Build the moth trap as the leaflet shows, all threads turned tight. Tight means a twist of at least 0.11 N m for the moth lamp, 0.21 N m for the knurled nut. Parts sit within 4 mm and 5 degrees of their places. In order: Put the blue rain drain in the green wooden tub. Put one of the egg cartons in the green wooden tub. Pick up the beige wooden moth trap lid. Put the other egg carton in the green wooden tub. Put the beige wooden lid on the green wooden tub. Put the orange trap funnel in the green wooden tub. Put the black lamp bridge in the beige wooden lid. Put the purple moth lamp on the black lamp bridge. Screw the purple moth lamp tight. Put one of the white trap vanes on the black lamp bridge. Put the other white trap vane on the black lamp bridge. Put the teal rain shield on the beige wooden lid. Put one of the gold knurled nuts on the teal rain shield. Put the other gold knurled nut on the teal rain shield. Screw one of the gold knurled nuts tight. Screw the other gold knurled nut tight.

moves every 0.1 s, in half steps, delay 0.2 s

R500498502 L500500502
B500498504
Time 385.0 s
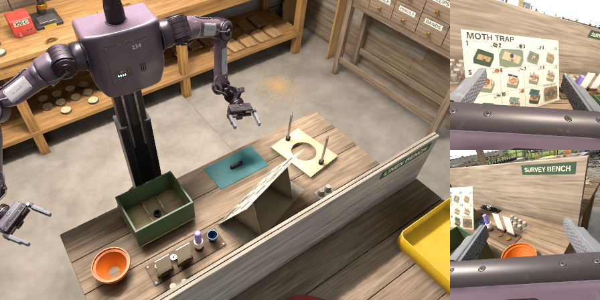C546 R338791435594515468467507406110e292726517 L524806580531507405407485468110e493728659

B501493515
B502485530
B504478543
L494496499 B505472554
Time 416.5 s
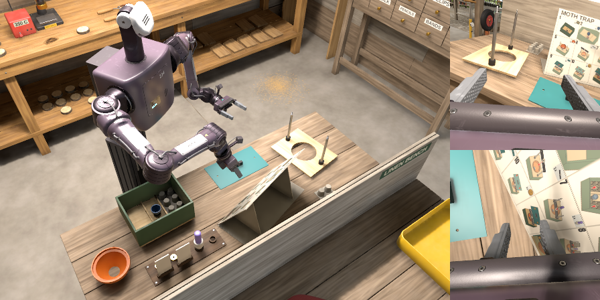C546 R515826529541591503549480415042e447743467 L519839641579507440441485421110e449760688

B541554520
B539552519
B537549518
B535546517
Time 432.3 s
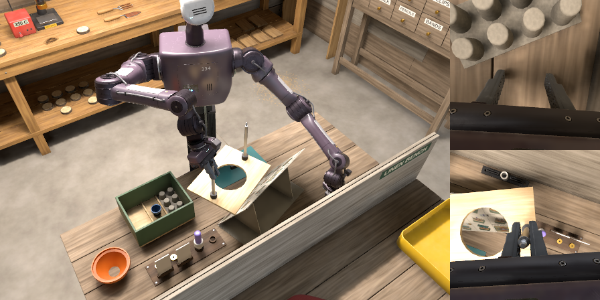C546 R491760468535591477446500416012e400704519 L627872523526595517554500416058e578778579

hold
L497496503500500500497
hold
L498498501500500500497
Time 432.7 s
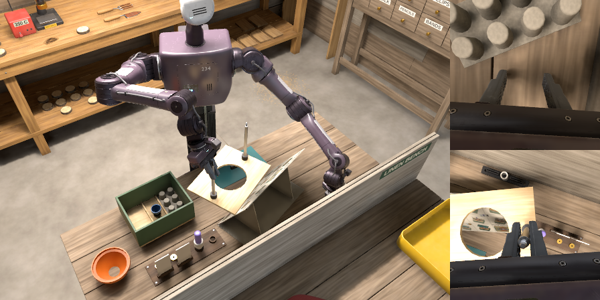C546 R491760468535591478446500416012e400704519 L627872523526595516554499416052e578778580

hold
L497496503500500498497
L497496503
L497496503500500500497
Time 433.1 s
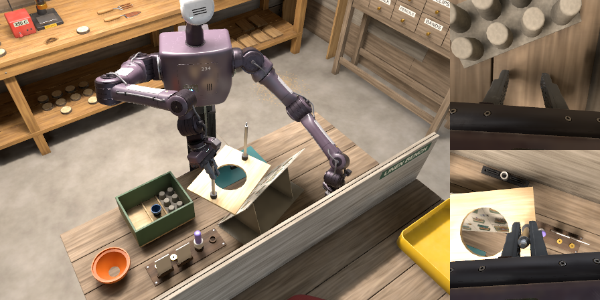C546 R491760468535591478446500416012e400704519 L627872523526595517554500416043e578778579

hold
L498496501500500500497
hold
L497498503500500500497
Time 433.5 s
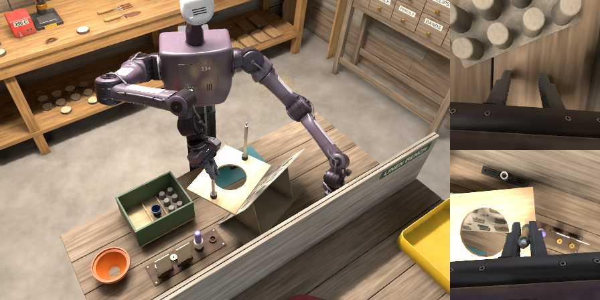C546 R491760468535591477446500416012e400704519 L627872523526595517554500416040e578778579

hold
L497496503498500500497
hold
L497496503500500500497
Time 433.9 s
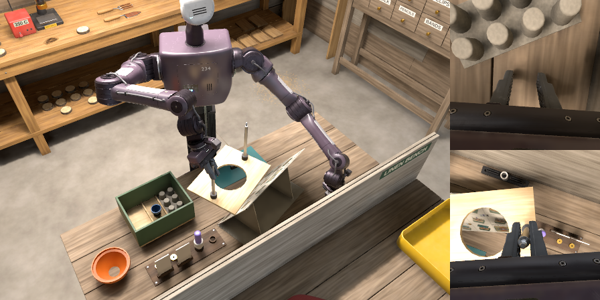C546 R491760468535591477446500416012e400704519 L627872523526595517554500416034e578778579

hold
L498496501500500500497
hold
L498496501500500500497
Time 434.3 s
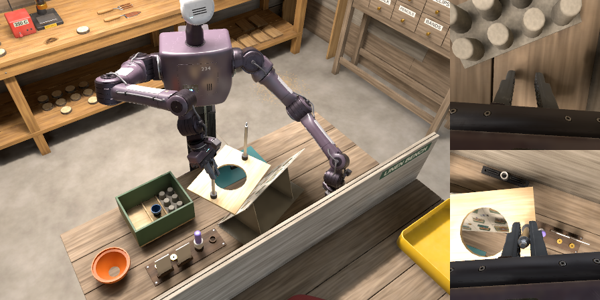C546 R491760468535591477446500416012e400704519 L627872523526595517554500416028e578778579

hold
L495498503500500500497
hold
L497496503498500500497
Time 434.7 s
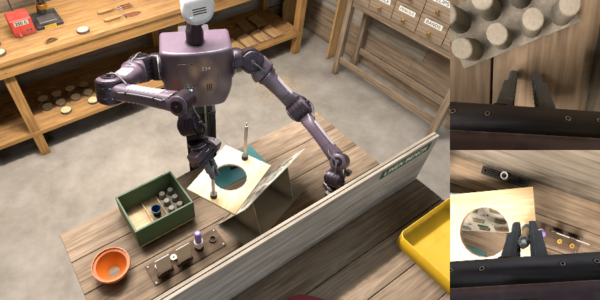C546 R491760468535591477446500416012e400704519 L627872523526595517554500416022e578778579

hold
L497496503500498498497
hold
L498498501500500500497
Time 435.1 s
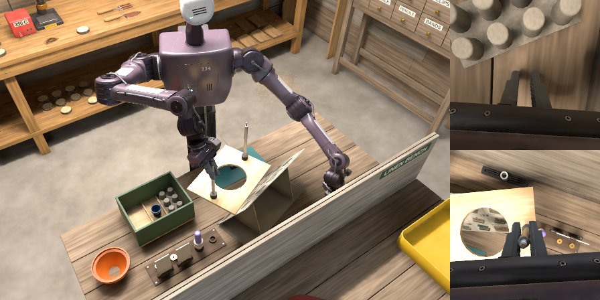C546 R491760468535591477446500416012e400704519 L627872523526595516554500416016e578778580

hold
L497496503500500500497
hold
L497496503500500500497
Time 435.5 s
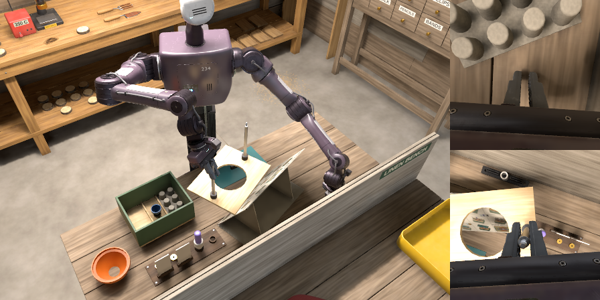C546 R491760468535591478446500416012e400704519 L627872523526595517555500416005e578778579

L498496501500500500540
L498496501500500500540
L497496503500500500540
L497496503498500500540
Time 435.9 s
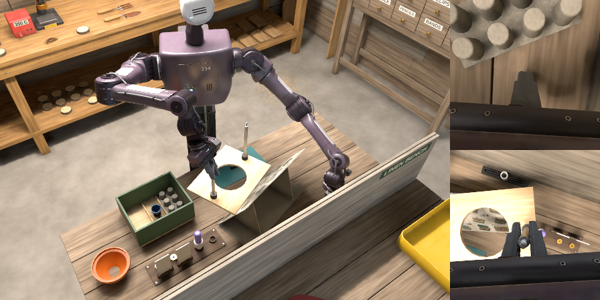C546 R491760468535591477446500416012e400704519 L627872523526595517555500416000e578778579

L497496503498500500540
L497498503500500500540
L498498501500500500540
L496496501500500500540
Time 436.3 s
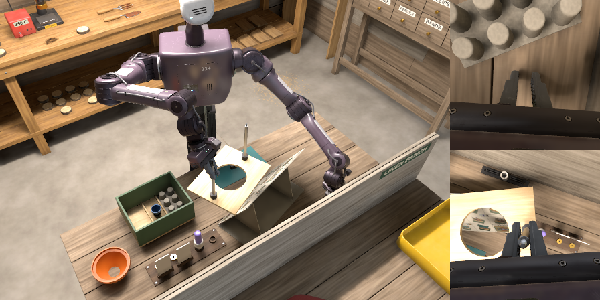C546 R491760468535591477446500416012e400704519 L627872523526595516555499416025e578778580

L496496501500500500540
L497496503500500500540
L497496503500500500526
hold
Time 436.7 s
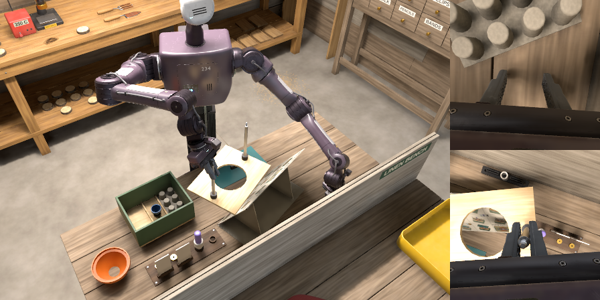C546 R491760468535591477446500416012e400704519 L627872523526595517555500416059e578778579

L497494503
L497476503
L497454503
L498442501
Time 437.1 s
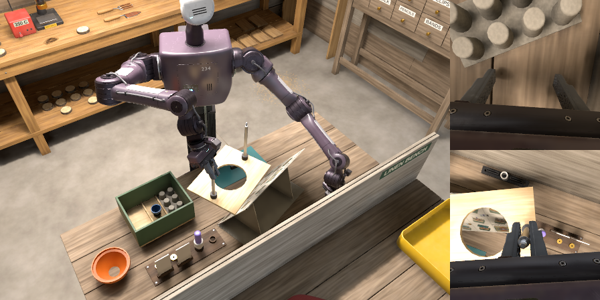C546 R491760468535591477446500416012e400704519 L627871523526595517555500416085e578778579

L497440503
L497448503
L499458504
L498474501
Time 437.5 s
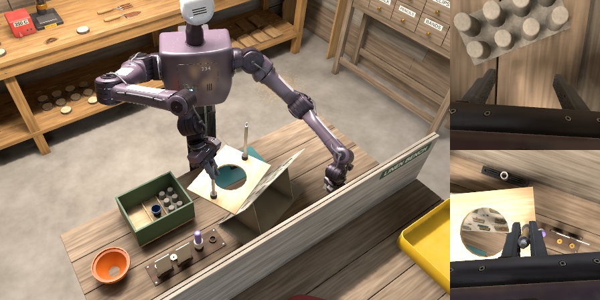C546 R491760468535591477446500416012e400704519 L627861523526595517555500416085e581777582

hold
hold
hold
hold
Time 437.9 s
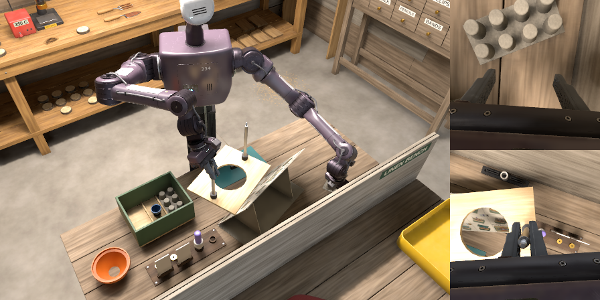C546 R491760468535591477446500416012e400704519 L627855523526595517555500416085e581776582

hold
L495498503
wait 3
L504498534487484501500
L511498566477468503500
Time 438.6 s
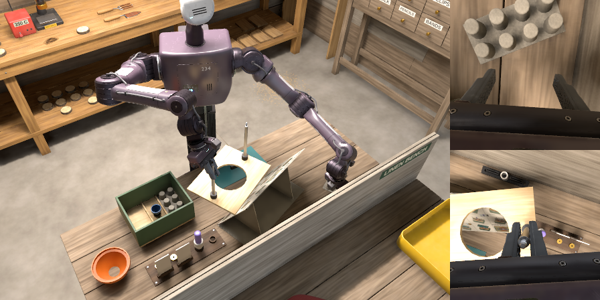C546 R491760468535591477446500416012e400704519 L627855523526595517555500416085e581776582

L516496590482456506500
L517496594489452512500e503502548
L511496576497458514500
L502500552503470513500
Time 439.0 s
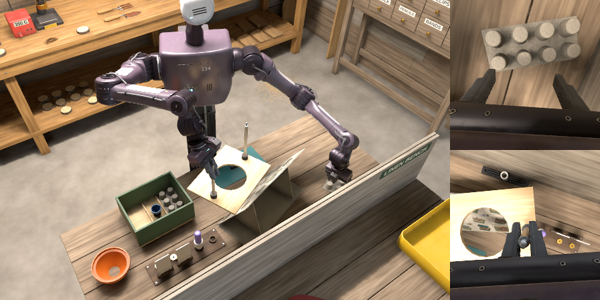C546 R491760469535591477446500416012e400704519 L630855537519598511574493433085e584776595

L500498525504484507500
hold
hold
hold
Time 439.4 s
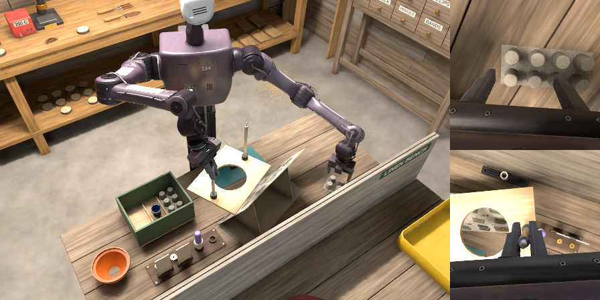C546 R491761468535591478446500416012e400704519 L631856546509599515586500449085e584776598

L519496490497502497500
L540496477495502495500
L545496474499500498500
L538498480503500503500
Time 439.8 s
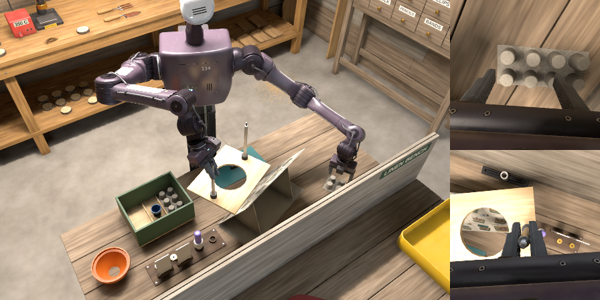C546 R491760468535591477446500416012e400704519 L634855544511599513585498448085e585775597

L519496490503500503500
L502496499
L497496503
hold
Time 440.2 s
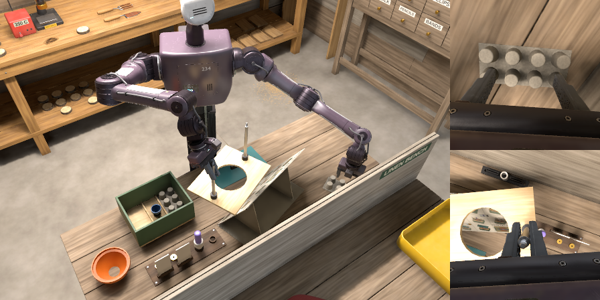C546 R491761468535591478446500416012e400704519 L641856540509598515585500448085e586771587

L497500503
L498524501
L496548501
L495554503
